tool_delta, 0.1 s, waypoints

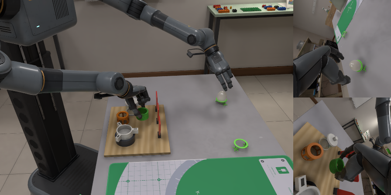R -38 589 807, 37 92 -7, 33 -6 94, 30, tips 16 13 124, 26 74 124, 6 44 67, -13 40 60. L 321 573 972, 43 90 4, -15 3 99, 62, tips 17 -8 124, 27 -86 125, 6 -86 125, -13 -40 67. Camera 1426, -2 55 83, 100 4 0

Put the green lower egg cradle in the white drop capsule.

R501462471501500502486t501505500i499494499r500502499 L500500499500500500501t500500500i500500500m500500500r500500499
